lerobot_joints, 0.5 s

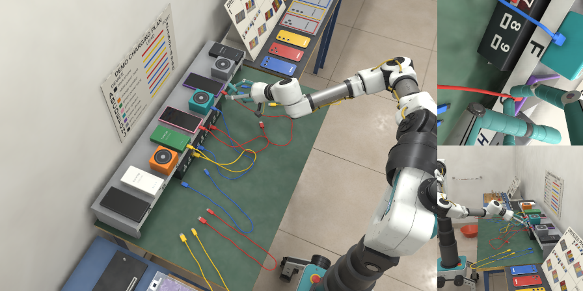R joints 26 67 -55 107 4 -41 76, 672 -409 115, 82 -7 -57, 57 -5 82, 35, tips 0 53 154, 7 3 198, -10 4 198. Torso joints 434. Base. Camera 223 572 1385, 25 -49 -83, -90 -44 -1
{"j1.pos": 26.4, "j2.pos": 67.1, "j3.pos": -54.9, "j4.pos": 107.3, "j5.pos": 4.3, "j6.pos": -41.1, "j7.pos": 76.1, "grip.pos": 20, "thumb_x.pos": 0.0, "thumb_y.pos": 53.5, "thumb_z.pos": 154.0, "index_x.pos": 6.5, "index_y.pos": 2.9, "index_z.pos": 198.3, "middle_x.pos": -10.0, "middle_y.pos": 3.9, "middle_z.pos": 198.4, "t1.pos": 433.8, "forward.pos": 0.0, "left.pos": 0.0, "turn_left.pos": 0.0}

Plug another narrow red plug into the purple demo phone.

{"j1.pos": 26.5, "j2.pos": 68.6, "j3.pos": -55.1, "j4.pos": 106.6, "j5.pos": 5.8, "j6.pos": -37.2, "j7.pos": 74.4, "grip.pos": 18, "thumb_x.pos": 0.0, "thumb_y.pos": 53.5, "thumb_z.pos": 154.0, "index_x.pos": -7.4, "index_y.pos": -2.1, "index_z.pos": 192.4, "middle_x.pos": 0.6, "middle_y.pos": 4.9, "middle_z.pos": 195.4, "t1.pos": 433.8, "forward.pos": 0.1, "left.pos": -0.1, "turn_left.pos": 0.0}
